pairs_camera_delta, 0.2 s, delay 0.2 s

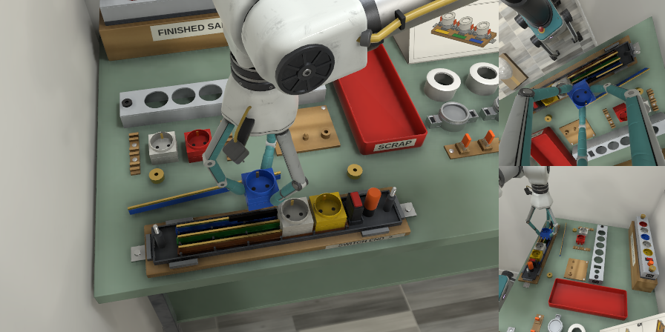R 14 25 654, 2 60 80, -67 -59 45, 43, tips 0 -29 199, 22 13 198, -25 16 199. Camera 645, -2 -59 -80

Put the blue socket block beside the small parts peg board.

position x=-4 y=-56 z=+90 rotation rx=-0.1 ry=-5.9 rz=-8.6 grip=-15 thumb thumb_x=+0 thumb_y=+15 thumb_z=-4 index index_x=-16 index_y=-9 index_z=-5 middle middle_x=+19 middle_y=-14 middle_z=-6
